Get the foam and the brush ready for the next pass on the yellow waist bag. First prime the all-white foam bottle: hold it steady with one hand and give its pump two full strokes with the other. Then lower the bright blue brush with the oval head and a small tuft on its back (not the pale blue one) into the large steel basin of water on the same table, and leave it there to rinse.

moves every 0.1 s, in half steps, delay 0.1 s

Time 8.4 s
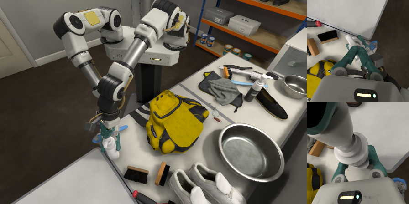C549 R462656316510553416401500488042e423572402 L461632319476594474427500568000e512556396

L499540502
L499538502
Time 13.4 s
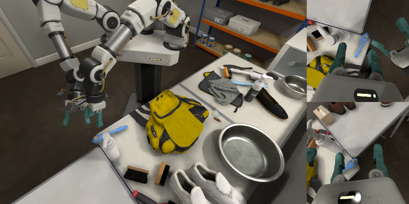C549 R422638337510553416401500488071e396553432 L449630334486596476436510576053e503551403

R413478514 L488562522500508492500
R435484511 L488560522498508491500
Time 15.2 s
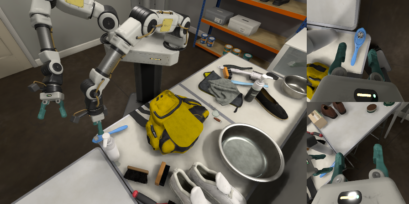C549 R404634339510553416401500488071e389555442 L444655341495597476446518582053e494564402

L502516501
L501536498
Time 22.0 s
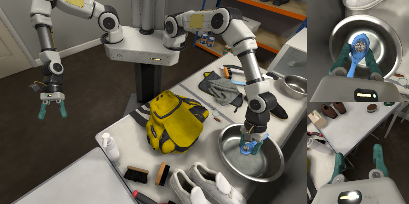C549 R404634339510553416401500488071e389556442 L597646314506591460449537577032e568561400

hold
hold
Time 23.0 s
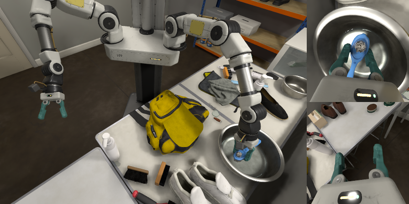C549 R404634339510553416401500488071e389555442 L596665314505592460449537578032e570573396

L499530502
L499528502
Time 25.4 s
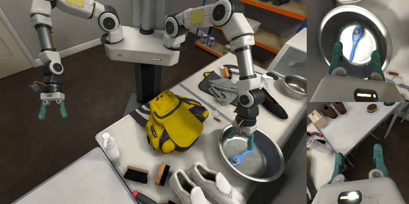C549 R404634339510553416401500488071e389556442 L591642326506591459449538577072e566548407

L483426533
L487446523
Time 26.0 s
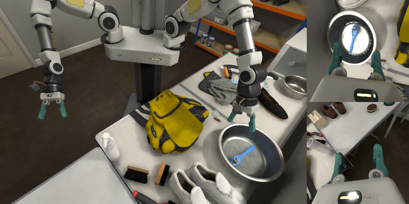C549 R404634339510553416401500488071e389556442 L588630331506591460449537577072e563539414

hold
hold
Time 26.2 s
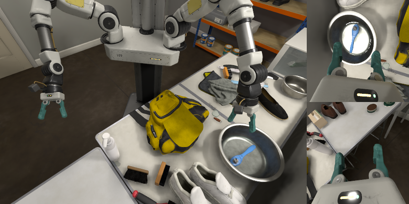C549 R404634339510553416401500488071e389556442 L588630331506591460449537577072e563539414

hold
hold
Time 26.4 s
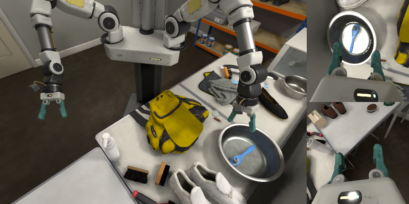C549 R404634339510553416401500488071e389556442 L588630331506591460449537577072e563539414

hold
hold
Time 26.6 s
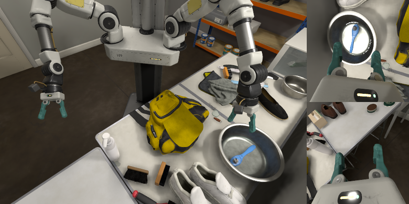C549 R404634339510553416401500488071e389556442 L588630331506591460449537577072e563539414

hold
hold
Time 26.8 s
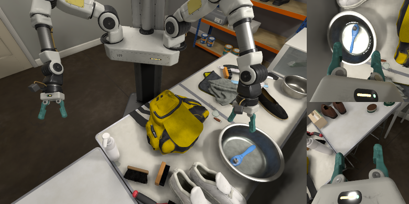C549 R404634339510553416401500488071e389556442 L588630331506591460449537577072e563539414

hold
hold
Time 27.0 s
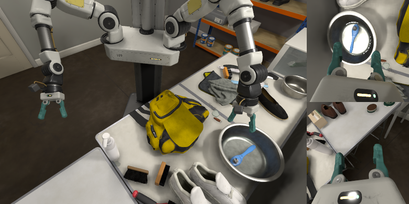C549 R404634339510553416401500488071e389556442 L588630331506591460449537577072e563539414

hold
hold
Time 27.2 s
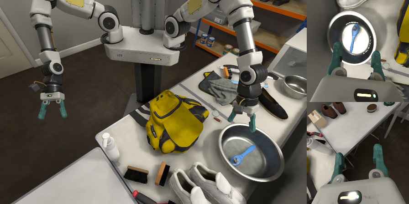C549 R404634339510553416401500488071e389556442 L588630331506591460449537577072e563539414

hold
hold
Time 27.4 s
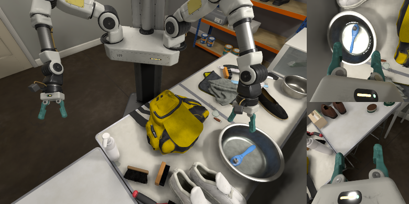C549 R404634339510553416401500488071e389556442 L588630331506591460449537577072e563539414

done
